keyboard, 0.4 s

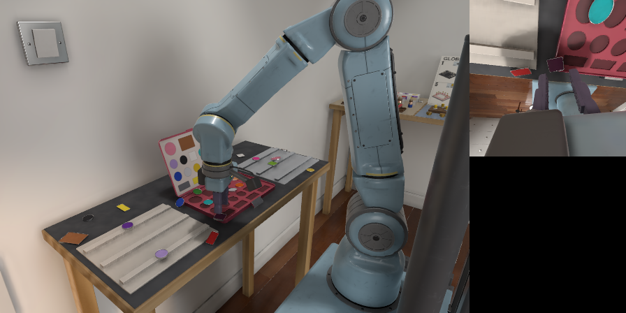R -41 388 634, 0 100 0, 33 0 95, 31. Camera 441, 0 38 92, 100 1 0

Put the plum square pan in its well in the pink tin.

> a2 f12 w1 q1
